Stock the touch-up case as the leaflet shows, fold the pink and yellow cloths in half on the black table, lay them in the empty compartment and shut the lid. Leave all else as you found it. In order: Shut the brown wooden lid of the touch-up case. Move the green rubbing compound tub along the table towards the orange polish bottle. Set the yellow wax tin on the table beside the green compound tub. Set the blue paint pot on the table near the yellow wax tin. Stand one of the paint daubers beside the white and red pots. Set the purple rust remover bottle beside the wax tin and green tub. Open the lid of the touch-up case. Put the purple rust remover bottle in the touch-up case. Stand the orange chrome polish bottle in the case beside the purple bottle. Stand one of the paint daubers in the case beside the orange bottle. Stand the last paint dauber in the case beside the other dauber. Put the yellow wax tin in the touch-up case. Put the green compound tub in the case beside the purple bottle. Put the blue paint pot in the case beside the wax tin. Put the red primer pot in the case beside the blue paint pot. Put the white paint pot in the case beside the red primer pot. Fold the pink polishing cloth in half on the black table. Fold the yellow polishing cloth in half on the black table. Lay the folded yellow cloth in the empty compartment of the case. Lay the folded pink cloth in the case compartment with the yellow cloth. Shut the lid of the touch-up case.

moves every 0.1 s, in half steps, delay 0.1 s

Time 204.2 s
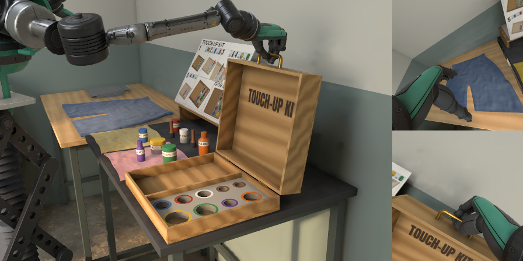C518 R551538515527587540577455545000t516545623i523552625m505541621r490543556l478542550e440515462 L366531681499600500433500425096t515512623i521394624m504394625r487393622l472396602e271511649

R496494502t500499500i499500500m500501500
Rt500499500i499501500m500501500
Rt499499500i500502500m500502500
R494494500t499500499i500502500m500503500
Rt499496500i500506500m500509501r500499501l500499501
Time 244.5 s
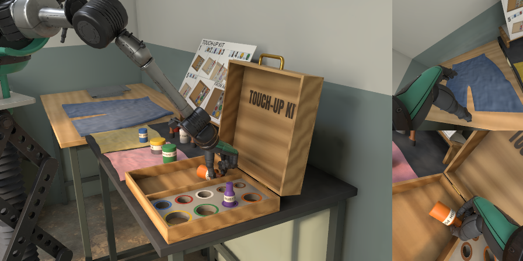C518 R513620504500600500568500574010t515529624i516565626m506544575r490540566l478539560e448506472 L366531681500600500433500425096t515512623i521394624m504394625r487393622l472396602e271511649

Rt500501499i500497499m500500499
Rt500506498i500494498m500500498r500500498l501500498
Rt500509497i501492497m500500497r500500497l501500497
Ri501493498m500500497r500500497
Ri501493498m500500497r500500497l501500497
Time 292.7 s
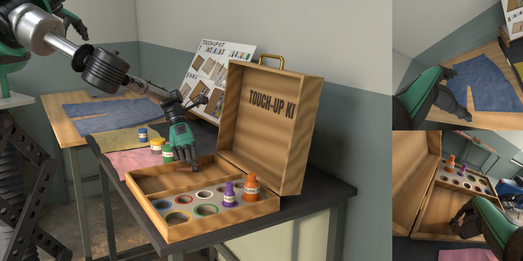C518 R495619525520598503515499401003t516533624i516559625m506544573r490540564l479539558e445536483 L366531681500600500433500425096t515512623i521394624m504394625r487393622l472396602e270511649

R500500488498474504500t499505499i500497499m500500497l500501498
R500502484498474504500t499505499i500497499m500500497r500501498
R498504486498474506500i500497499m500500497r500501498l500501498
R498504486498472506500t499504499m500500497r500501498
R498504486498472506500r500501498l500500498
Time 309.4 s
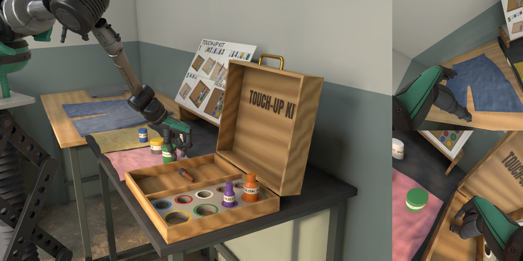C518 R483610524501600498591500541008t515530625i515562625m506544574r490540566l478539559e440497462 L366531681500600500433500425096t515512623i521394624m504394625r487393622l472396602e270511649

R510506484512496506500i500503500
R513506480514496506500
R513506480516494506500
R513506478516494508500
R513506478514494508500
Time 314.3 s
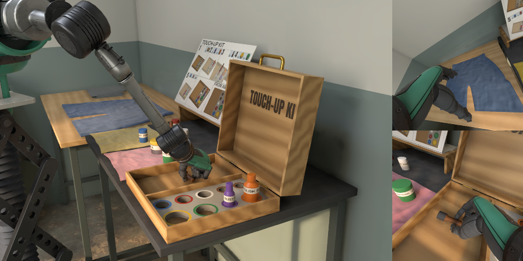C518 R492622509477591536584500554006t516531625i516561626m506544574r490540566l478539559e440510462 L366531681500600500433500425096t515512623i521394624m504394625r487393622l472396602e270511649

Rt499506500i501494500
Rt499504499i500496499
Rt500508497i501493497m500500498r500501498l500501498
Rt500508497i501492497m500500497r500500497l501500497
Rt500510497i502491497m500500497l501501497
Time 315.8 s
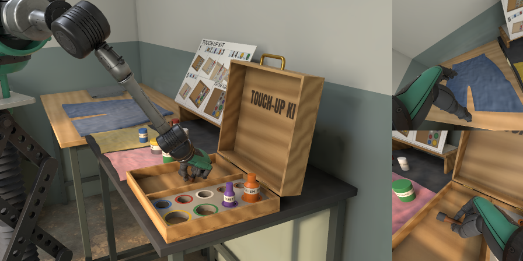C518 R492621510477591536584500554002t515534625i516558626m506544567r490541560l478540554e439510461 L366531681500600500433500425096t515512623i521394624m504394625r487393622l472396602e270511649

R500488498m500500501
R500486500t501507498
R500484502
R500482500e494490490
R500484500
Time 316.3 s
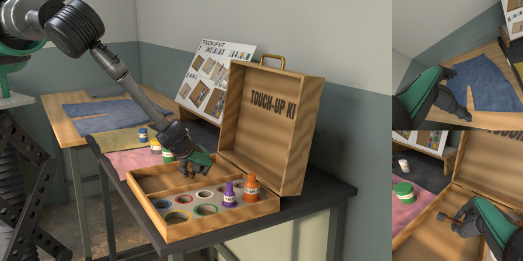C518 R492618510477591536584500554002t515534625i516558626m506544568r490541560l478541554e437510459 L366531681500600500433500425096t515512623i521394624m504394625r487393622l472396602e270511649

R500484498
R502482500
R500482500
R500484500
R500486500
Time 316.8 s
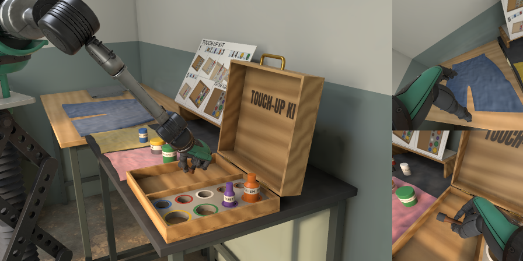C518 R492614509477591535584500554002t516534625i516558626m506544568r490541560l478541554e435507457 L366531681500600500433500425096t515512623i521394624m504394625r487393622l472396602e270511649

R500488500
R500490500
R500492500
R498496500
hold
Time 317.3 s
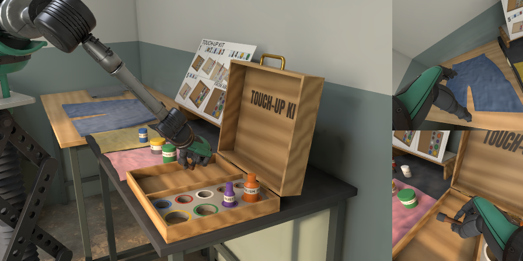C518 R492612509477591535584500554002t516534625i516558626m506544568r490541560l478541554e434506455 L366531681500600500433500425096t515512623i521394624m504394625r487393622l472396602e270511649

hold
R502498500498500496500
R502496500494498494500
R502494500492498492500
R502494500488498490500
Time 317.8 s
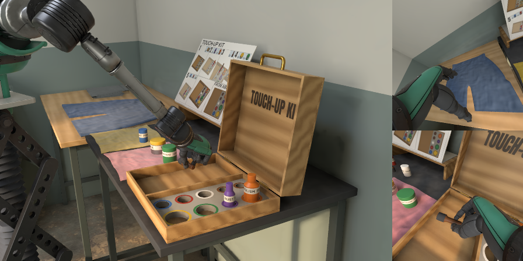C518 R492611509479592533584499555002t516534625i516558626m506544568r490541560l478541554e433506455 L366531681500600500433500425096t515512623i521394624m504394625r487393622l472396602e270511649

R504492500486498488500
R506492500484498488500
R506492502484498486500
R504492502484498486500
R504492500484496486500
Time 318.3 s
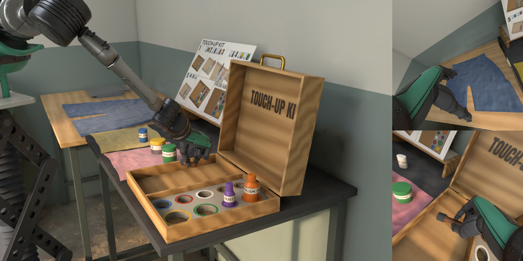C518 R494610509489597521582497557002t516534625i516558626m506544568r490541560l478541554e432503454 L366531681500600500433500425096t515512623i521394624m504394625r487393622l472396602e270511649

R504492500484496486500
R504492502484498486500
R504492502484498486500
R504492500484498486500
R506492500484496486500
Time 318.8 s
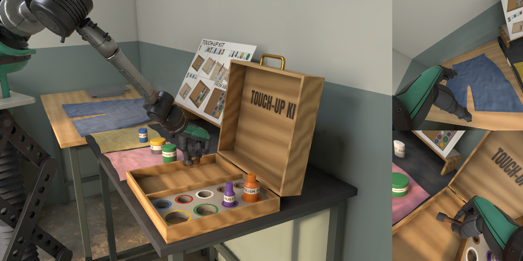C518 R495608509502600507580495559002t516534625i516558626m506544568r490541560l478541554e433498455 L366531681500600500433500425096t515512623i521394624m504394625r487393622l472396602e270511649

R506494500484496488500
R506494500484498488500
R506494500484498486500
R506494500484498486500
R506494500484498486500
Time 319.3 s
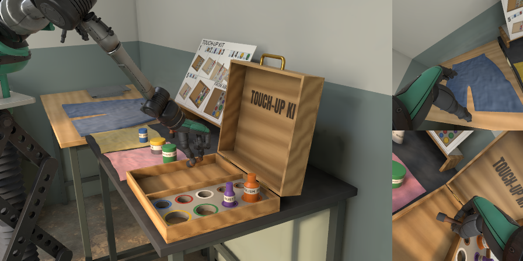C518 R498606508514599493578493562002t516534625i516558626m506544568r490541560l478541554e435495457 L366531681500600500433500425096t515512623i521394624m504394625r487393622l472396602e270511649

R508494498484498486500
R508494500486496486500
R508496498484496486500
R508496498484498486500
R508496498484498486500
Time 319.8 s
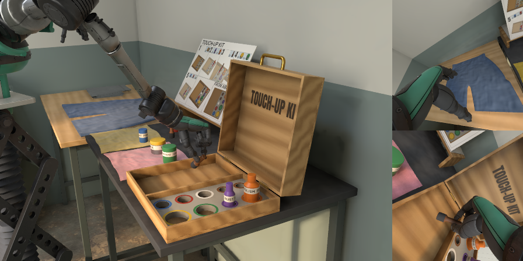C518 R500605507527594480575492565002t516534625i516558626m506544568r490541560l478541554e436495458 L366531681500600500433500425096t515512623i521394624m504394625r487393622l472396602e270511649

R510496498484498486500
R510496498484498486500
R510496498484498486500
R510496498484496486500
R512496496484496486500
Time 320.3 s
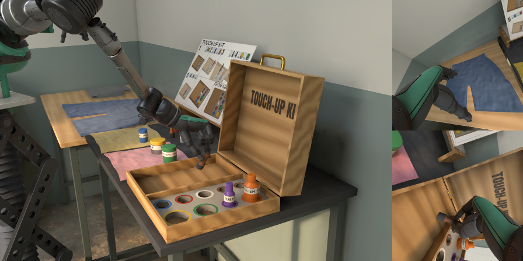C518 R503604506539586468573492568002t516534625i516558626m506544568r490541560l478541554e437497459 L366531681500600500433500425096t515512623i521394624m504394625r487393622l472396602e270511649

R512498496484498486500
R514498496484498486500
R514496496484498486500
R516496494484498486500
R518498495484498486500
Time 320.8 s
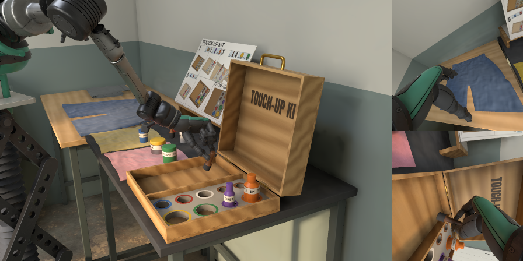C518 R507603505550576458570492571002t516534625i516558626m506544568r490541560l478541554e439501461 L366531681500600500433500425096t515512623i521394624m504394625r487393622l472396602e270511649

R518498493484498486500
R516498492484496486500
R516498492484496486500
R514500492484498486500
R514500492484498486500
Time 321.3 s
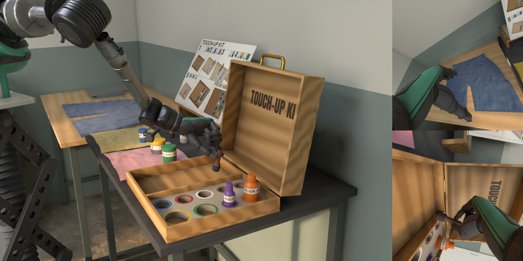C518 R512602503561562450567494574002t516534625i516558626m506544568r490541560l478541554e441505462 L366531681500600500433500425096t515512623i521394624m504394625r487393622l472396602e270511649

R516500490484498488500
R516500490488498490500
R516500490490498490500
R514502490492498492500
R516500488492498494500
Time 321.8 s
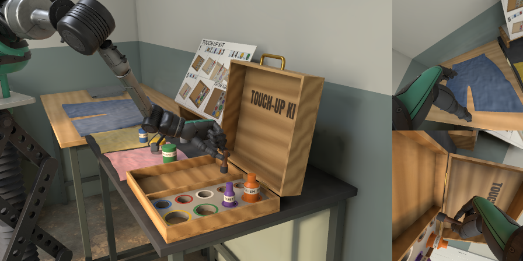C518 R516602500567549445565495576002t516534625i516558626m506544568r490541560l478541554e442509464 L366531681500600500433500425096t515512623i521394624m504394625r487393622l472396602e270511649

R516500486492500494500
R518502487492500494500
R518502485494498494500
R523500483494498494500
R521502483494498494500
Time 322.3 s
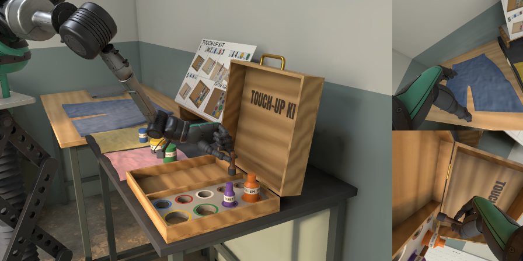C518 R521602497571542443564497577002t516534625i516558626m506544568r490541560l478541554e442511465 L366531681500600500433500425096t515512623i521394624m504394625r487393622l472396602e270511649

R516502486494500494500
R512502490496500496500
R508500492
hold
hold
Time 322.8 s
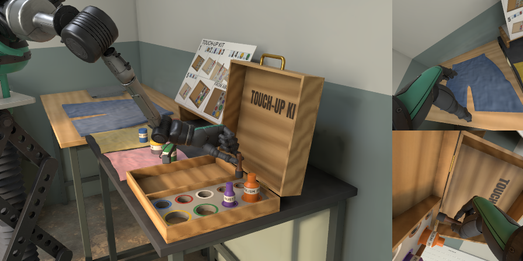C518 R525602494572538442564497577002t516534625i516558626m506544568r490541560l478541554e443513466 L366531681500600500433500425096t515512623i521394624m504394625r487393622l472396602e270511649

hold
R500502500
R500504500
R500508500
R500508500
R500510498
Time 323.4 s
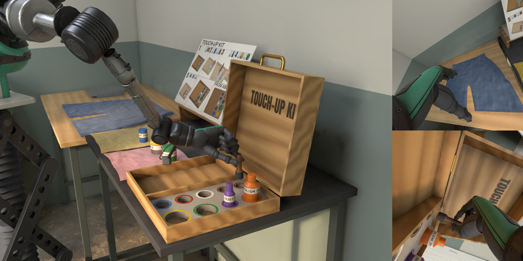C518 R525603493572538442564497577002t516534625i516558626m506544568r490541560l478541554e443514466 L366531681500600500433500425096t515512623i521394624m504394625r487393622l472396602e270511649

R500510498
R500510500
R500508500
R500508498
R500510498
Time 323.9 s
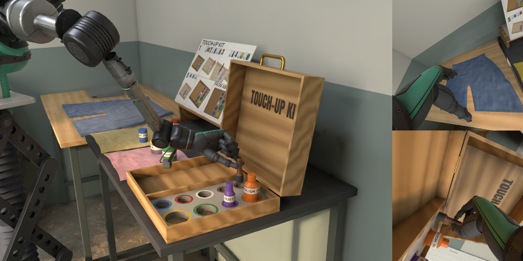C518 R525606493572538442564497577002t516534625i516558626m506544568r490541560l478541554e443516467 L366531681500600500433500425096t515512623i521394624m504394625r487393622l472396602e270511649

R500508500
R500506500
R500504500
R500504500
R500504500
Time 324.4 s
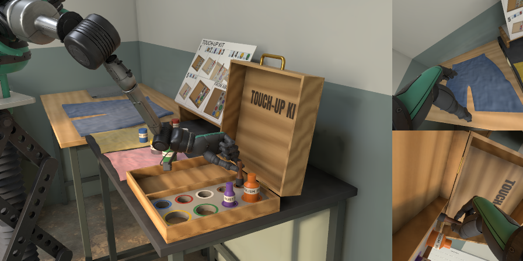C518 R525608493572538442564497577002t516534625i516558626m506544568r490541560l478541554e443517468 L366531681500600500433500425096t515512623i521394624m504394625r487393622l472396602e270511649

R500504500
R500504500
R500504500
R498506500
hold
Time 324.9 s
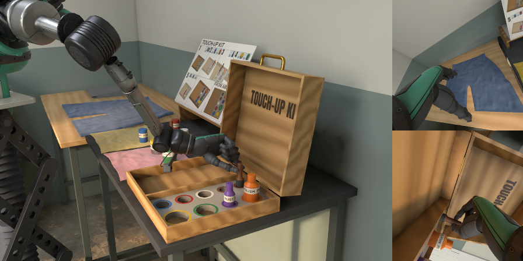C518 R525609493572538442564497577002t516534625i516558626m506544568r490541560l478541554e443518468 L366531681500600500433500425096t515512623i521394624m504394625r487393622l472396602e270511649

R500504500
R500506500
R500508500
R500508500
R500508500
